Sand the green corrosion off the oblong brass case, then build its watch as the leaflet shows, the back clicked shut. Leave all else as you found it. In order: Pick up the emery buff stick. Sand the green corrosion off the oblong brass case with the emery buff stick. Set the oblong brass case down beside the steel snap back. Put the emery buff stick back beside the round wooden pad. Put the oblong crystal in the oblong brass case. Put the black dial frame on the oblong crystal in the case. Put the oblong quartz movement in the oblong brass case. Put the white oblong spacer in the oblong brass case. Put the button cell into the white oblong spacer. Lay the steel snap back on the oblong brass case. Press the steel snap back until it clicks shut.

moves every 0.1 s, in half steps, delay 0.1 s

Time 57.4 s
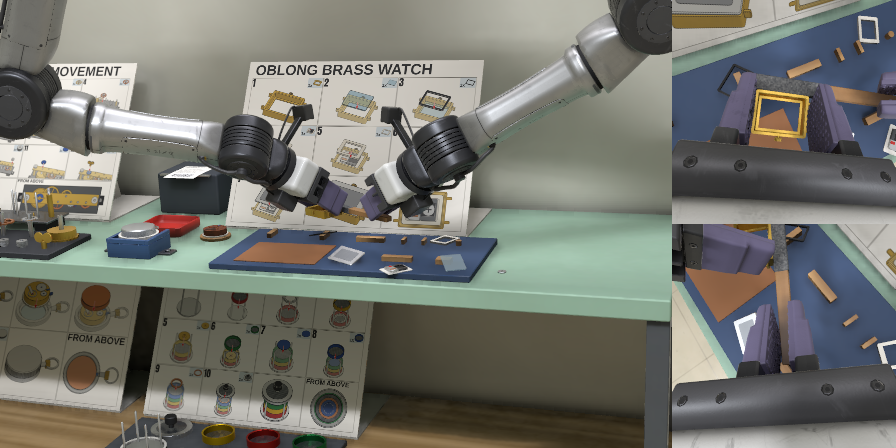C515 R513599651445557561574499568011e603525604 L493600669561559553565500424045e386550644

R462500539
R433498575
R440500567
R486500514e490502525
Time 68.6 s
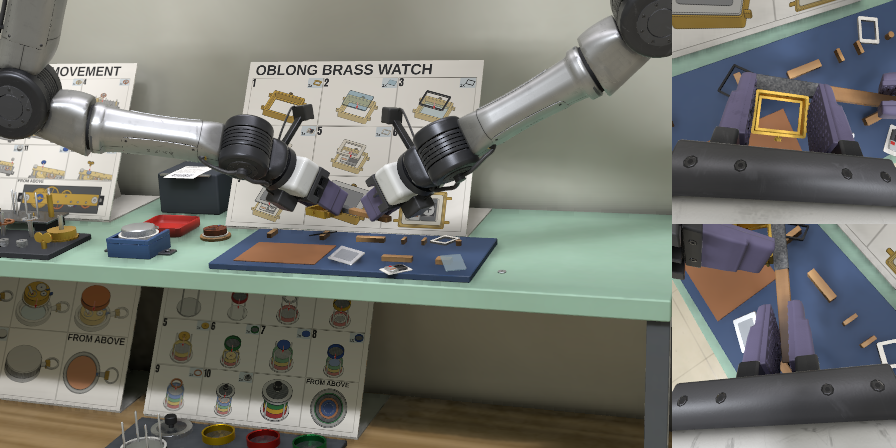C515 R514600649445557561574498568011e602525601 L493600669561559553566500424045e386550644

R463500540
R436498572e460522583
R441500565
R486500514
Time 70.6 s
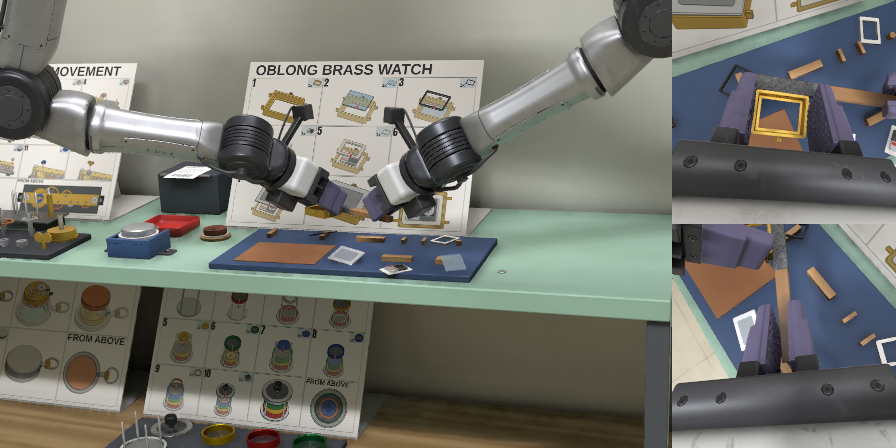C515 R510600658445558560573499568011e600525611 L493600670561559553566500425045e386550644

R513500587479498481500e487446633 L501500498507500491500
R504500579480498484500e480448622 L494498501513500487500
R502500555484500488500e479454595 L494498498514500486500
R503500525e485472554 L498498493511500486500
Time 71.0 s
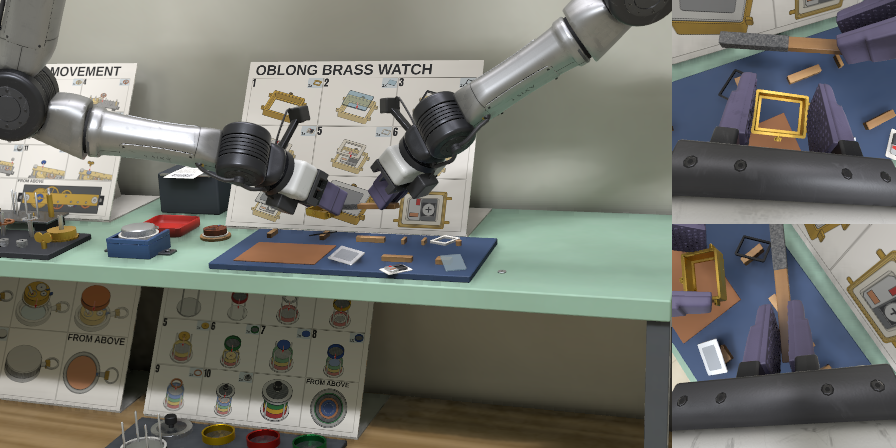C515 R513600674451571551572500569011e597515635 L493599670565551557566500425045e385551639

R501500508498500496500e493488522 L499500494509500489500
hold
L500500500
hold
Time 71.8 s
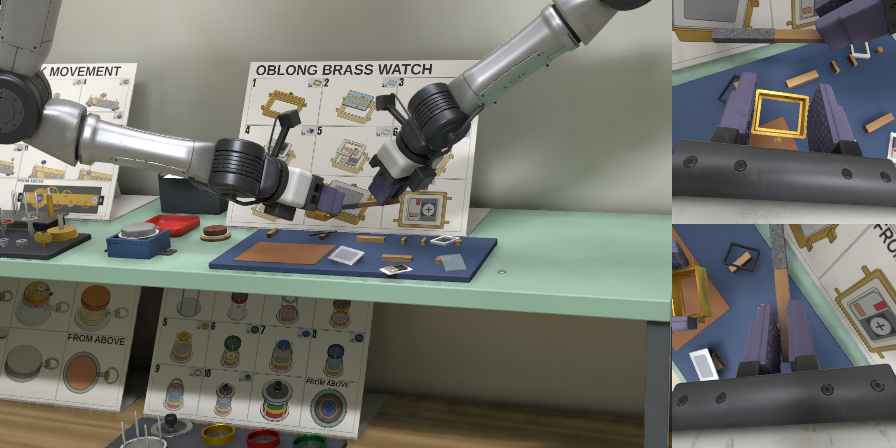C515 R513600673452572550572500569011e598517632 L493599669567546559566500425045e385551638

R494498424520502516500 L504502501486500514500
R493498428519502515500 L502502501487500513500
R493500441516500512500 L500502500491500511500
R488498463509500507500 L500500500495500506500
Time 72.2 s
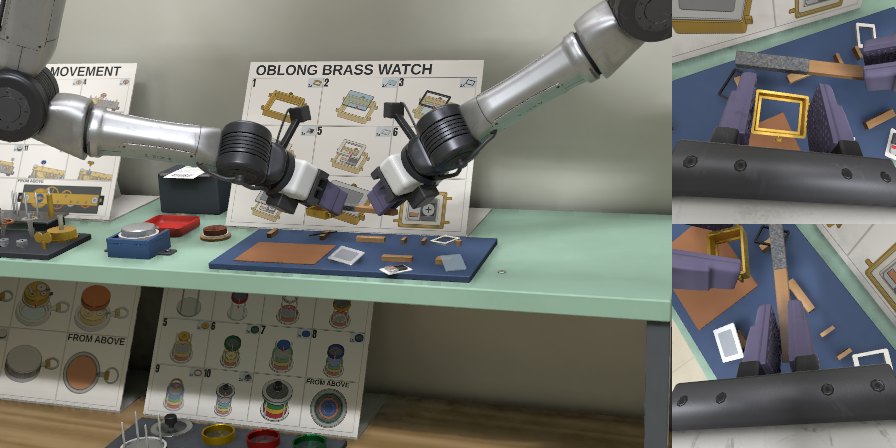C515 R512599659446560559573499568011e601525611 L493600669562557554566500425045e386550642

R489500471 L502500501
R514500460e512494469
R537502450e524482453
R512502481e507494488
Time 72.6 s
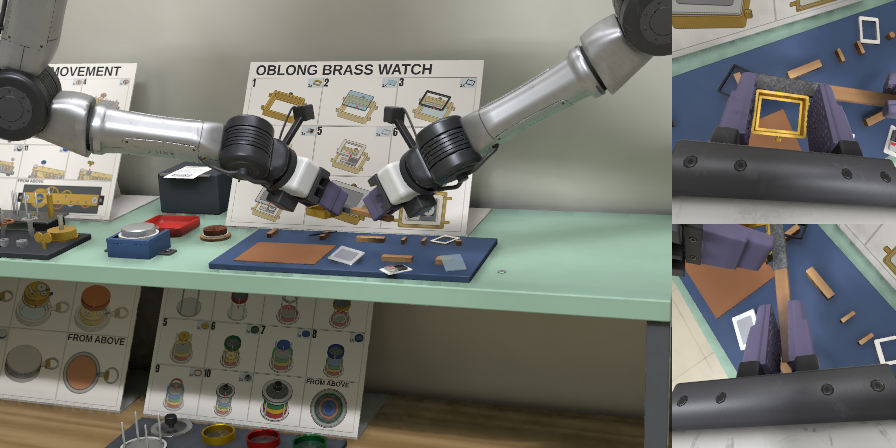C515 R514600650445557561574498568011e603525603 L493600669561559553566500425045e386550643

R466500537e479514542
R432498574e459524577
R438498569e459520572
R486498512e491504518
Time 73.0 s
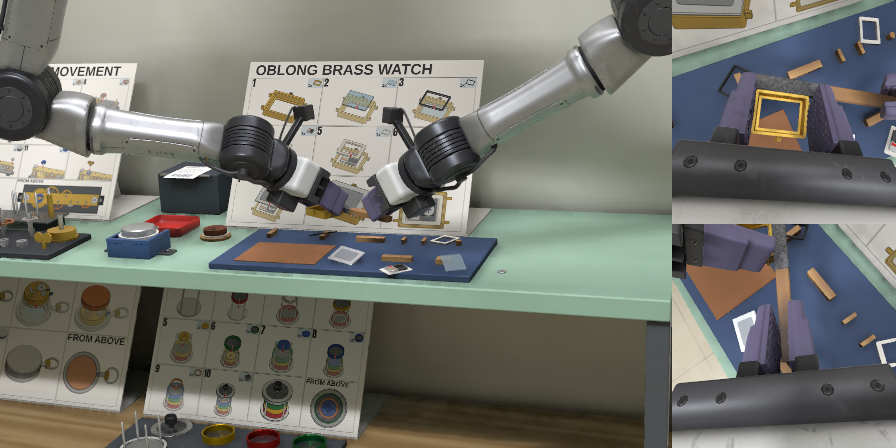C515 R506600659445557561573498568011e596529613 L493600670561559553566500425045e386550643

R535500459e527486460
R563502427e543476427
R556500432e537476430
R510500485e508494483
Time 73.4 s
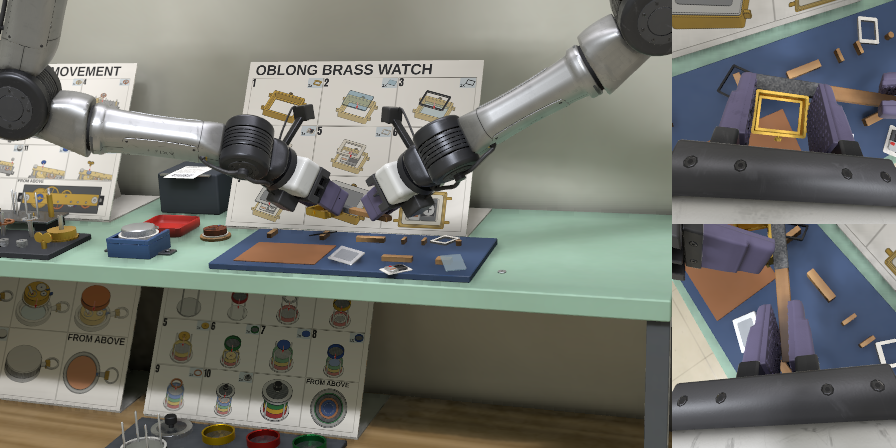C515 R513599651445557561574498568011e603525602 L494600669561559553566500425045e387550643

R463500540e478516541
R435500573e459524575
R441500565e459520572
R486498512e491504518
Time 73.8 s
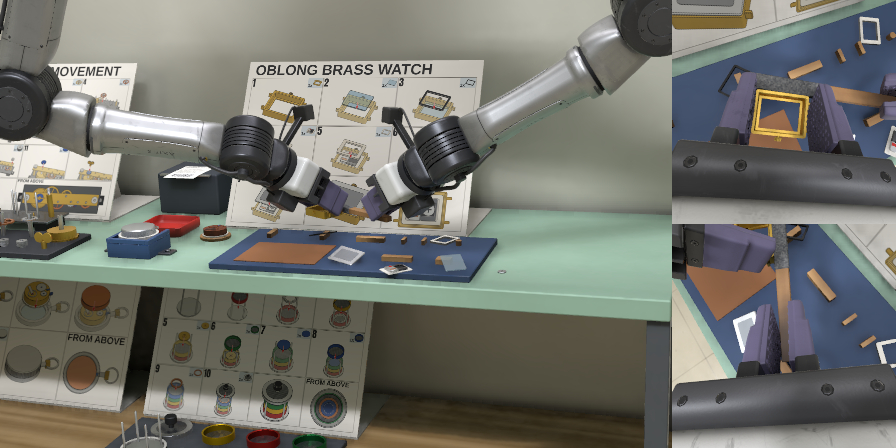C515 R506600659445557561574498568011e596529613 L493600670561559553566500425045e386550643

R533500458e527488460
R563502427e544476425
R558500433e537476430
R511500486e508494483
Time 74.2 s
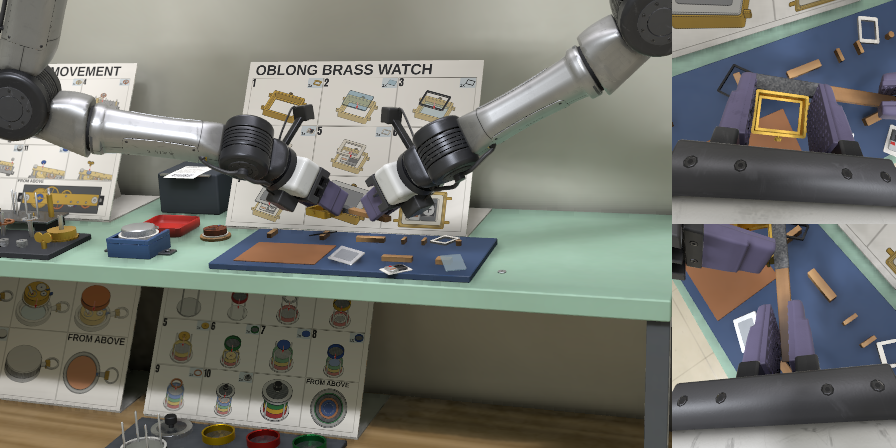C515 R513600651445557561574498568011e603525602 L494600669561559553566500424045e386550643

R462500539e478514544
R435498573e459524577
R441498565e461518571
R487500513e491504518
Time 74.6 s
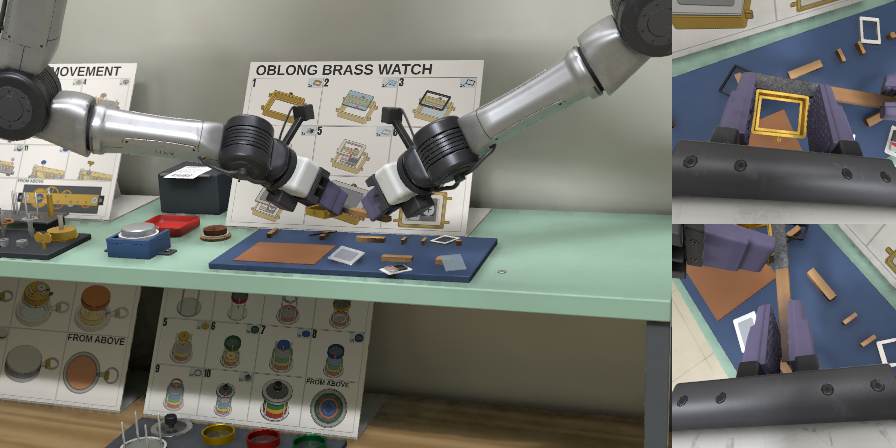C515 R506599659445557561574498568011e597529613 L493600669561559553566500425045e386550643

R533500458e525488459
R563502427e542478424
R558500433e537476430
R511500486e508494483
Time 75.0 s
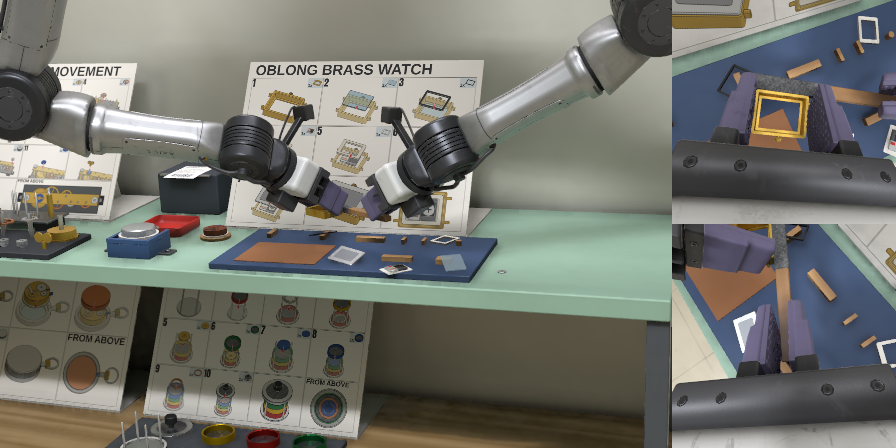C515 R513600651445557561573498568011e603525602 L494600669561559553566500425045e387551643

R463500540e477514543
R434498570e459524577
R441498565e460520573
R487500513e491504518
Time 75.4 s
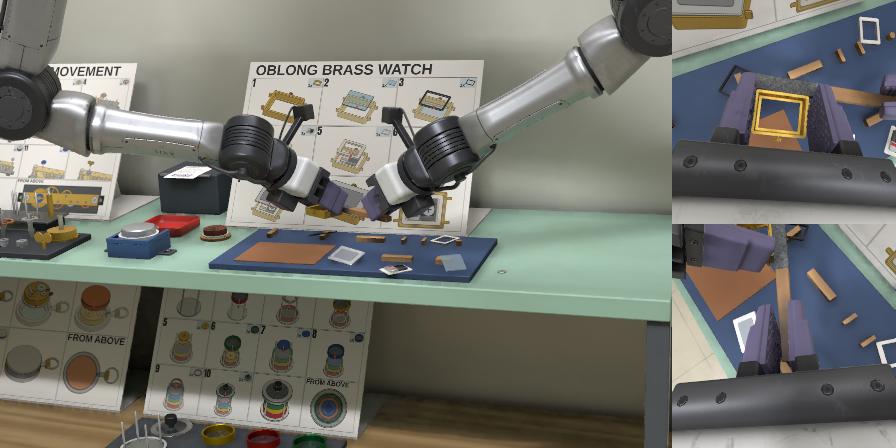C515 R506599659445557561573498568011e597529613 L493600670561559553566500425045e386551643

R532500459e523488457
R561502426e542478424
R557500431e539476429
R512500484e511492483
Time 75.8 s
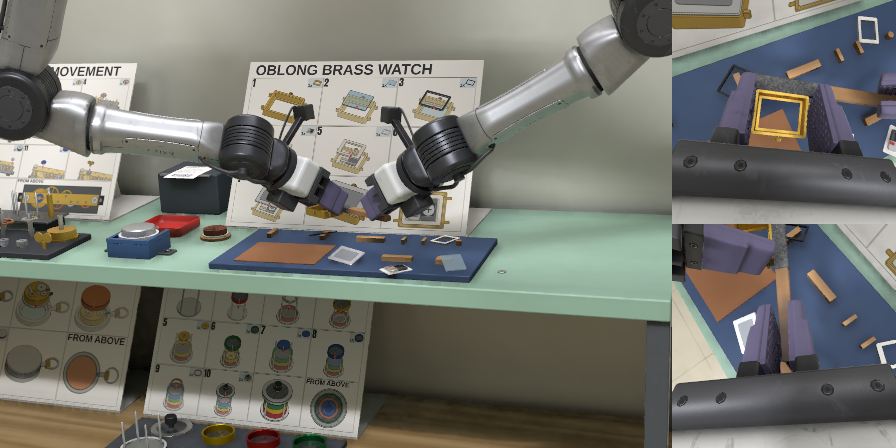C515 R513600651446557561574498567011e603525602 L494600669561559553565500424045e386550643

R463500540e478514541
R436500572e459524575
R441498565e461518571
R486500514e490504520
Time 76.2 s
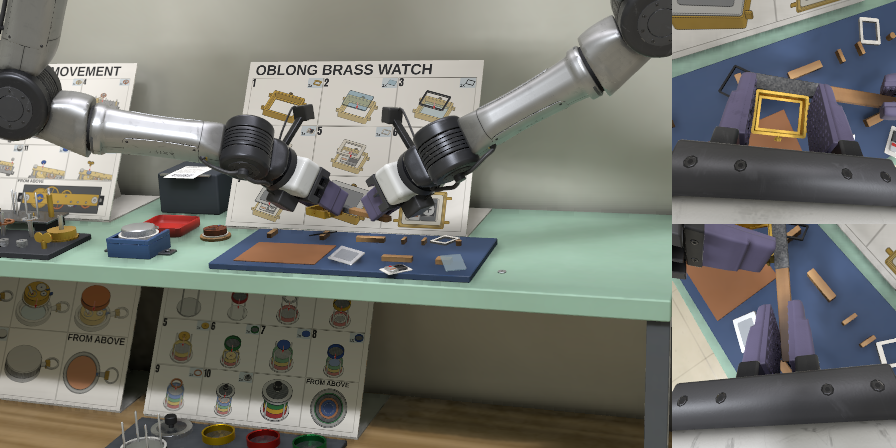C515 R506600658445557561573498568011e597529613 L493600669561559553566500425045e386550643

R535500459e524488460
R562502424e541478425
R556500432e537476430
R511500486e508496483
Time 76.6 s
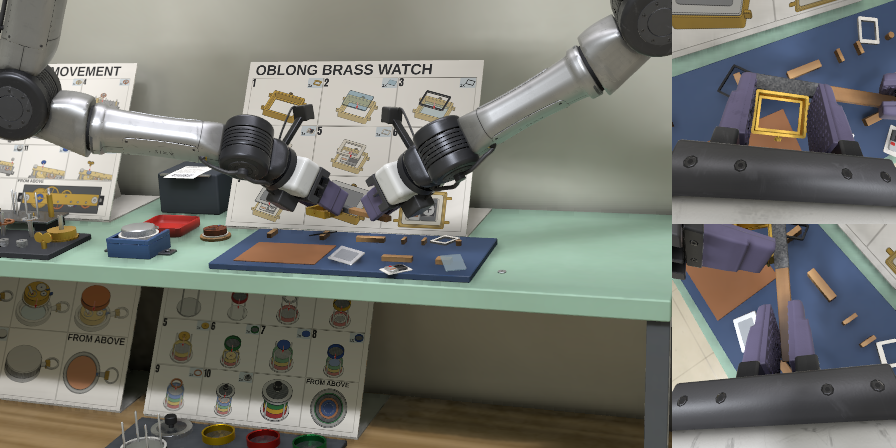C515 R514599649445557561574498568011e603525602 L494600669561559553566500425045e387550643

R462500542e478514544
R435498573e459524577
R440498567e459520572
R484500513e490504520
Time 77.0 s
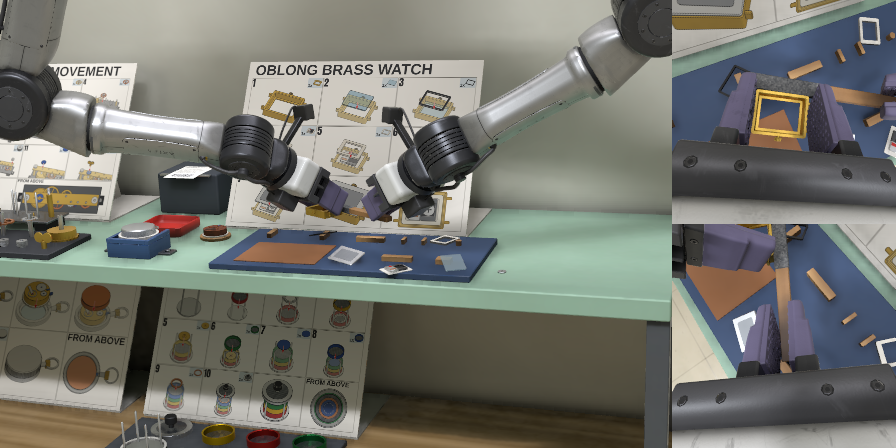C515 R505599660445557561573498568011e597529613 L493600669561559553566500425045e386550643

R533500458e524488460
R563502427e542476424
R556502432e539476429
R511500486e508494483
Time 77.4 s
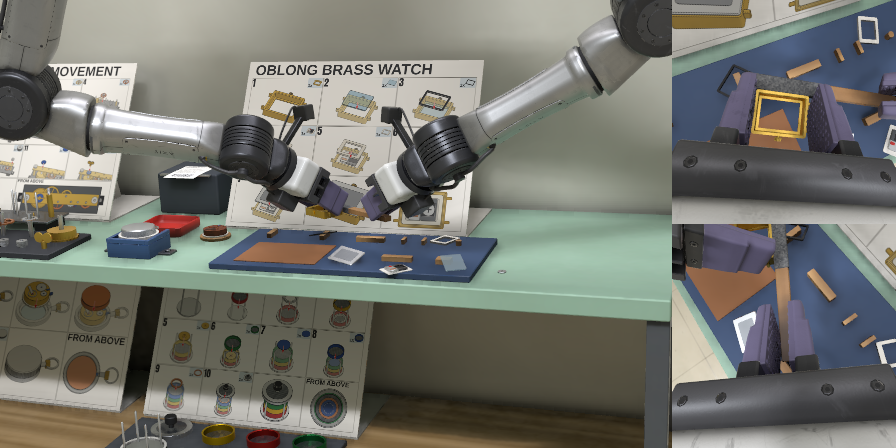C515 R514600649445557561574498568011e603525602 L494600669561559553566500425045e387550643

R467500535e480514538
R461498543e478514547
R482500519
R498500499
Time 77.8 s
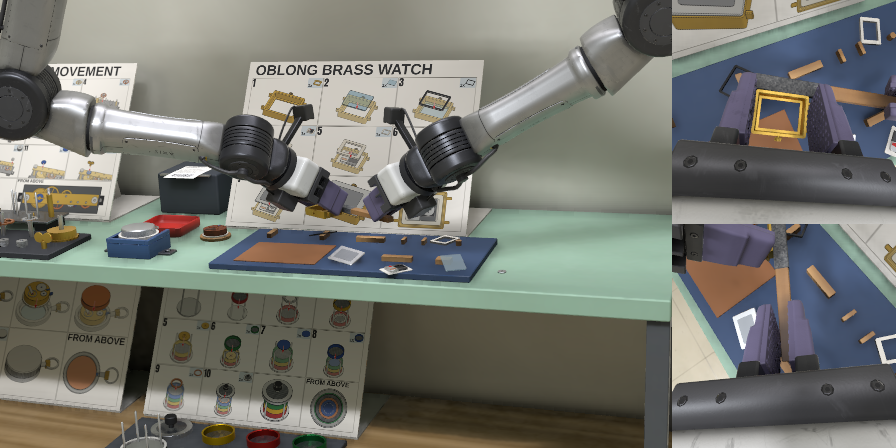C515 R509599655445557561574498568011e600527607 L493600670561559553566500425045e386550643

hold
R492500507
R472500529499498502500
R458500543
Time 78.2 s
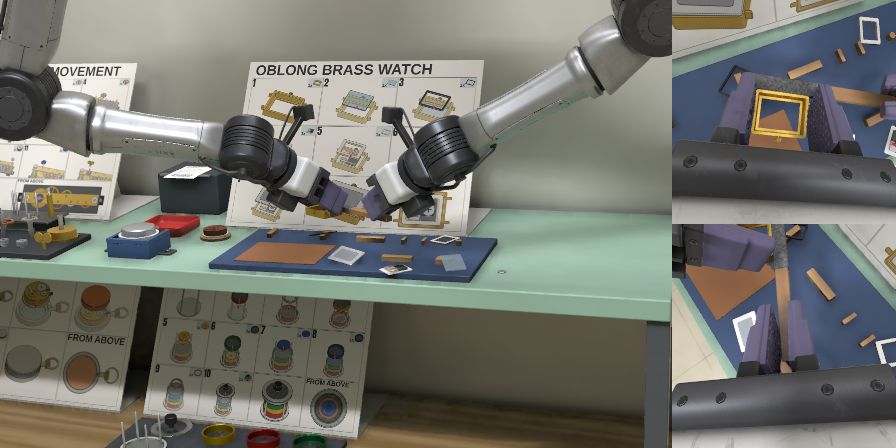C515 R509600655445557561574498568011e599528609 L493600669561559553566500425045e386550643

R486500514
R531500461
R562502424
R559500432e536474434
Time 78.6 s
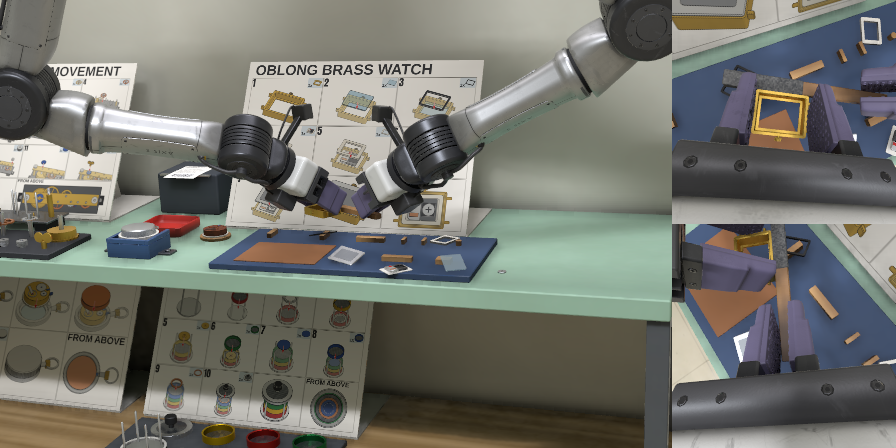C515 R511600652445557561573499568011e601527604 L494600669561559553566500425045e386550643

R511500486
R463500540
R434500570
R441498565
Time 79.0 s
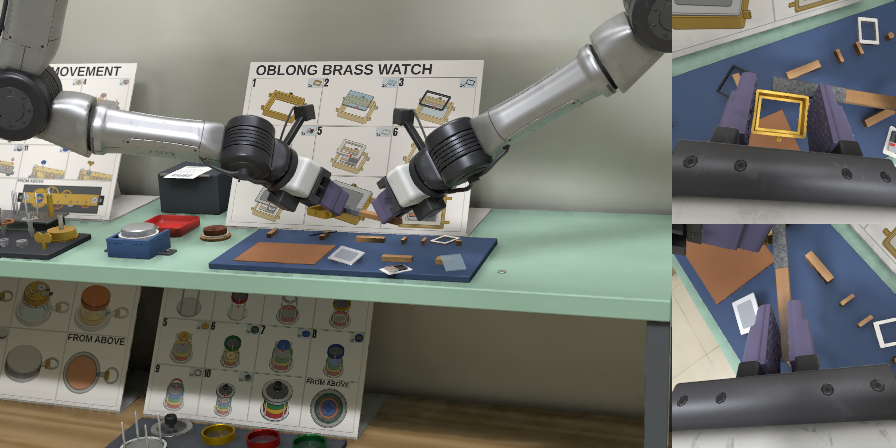C515 R510600654445557561574499568011e599528609 L493600669561559553566500425045e386550643

R486500514
R534500460
R562502424
R556500432e538474436
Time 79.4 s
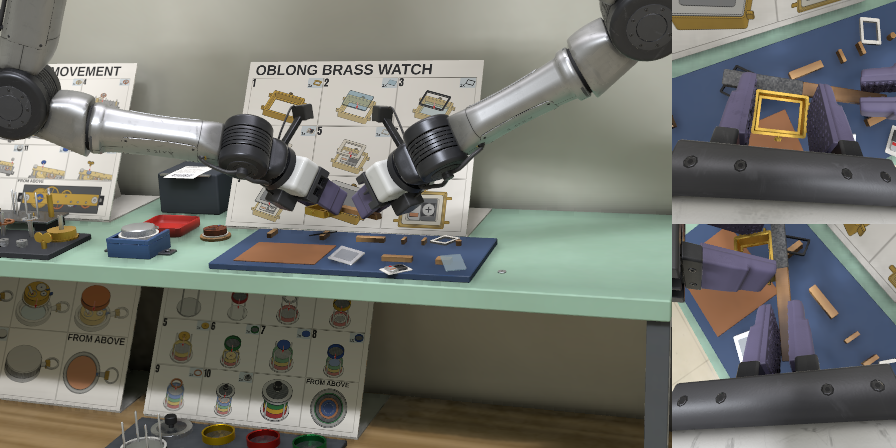C515 R509600655445557561573499568011e601527604 L493600669561559553566500424045e386550643

R512500484
R463500540
R436500572
R441498565
